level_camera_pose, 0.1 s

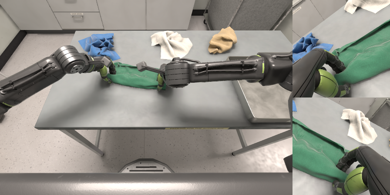R 58 486 371, -17 99 3, 19 0 98, 25, tips 15 26 124, 24 66 125, 6 65 125, -10 40 66, -22 39 60. L -156 487 410, 18 98 -3, -19 0 -98, 25, tips 15 -24 125, 23 -64 126, 6 -65 126, -10 -40 66, -21 -39 60. Base. Head 0 58. Camera 1325, 0 85 53, 100 0 0
R514621343483599503519500598025t500500500i500500500m500500500r500500500l500500500 L461622353518598497481500402025t500500500i500500500m500500500r500500500l500500500 B500500500 E500500

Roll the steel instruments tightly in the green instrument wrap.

R514621343483599503519500598018t500504500i500496500m500495500 L461622353518598497481500402015t500494500i500506500m500505500l499500500
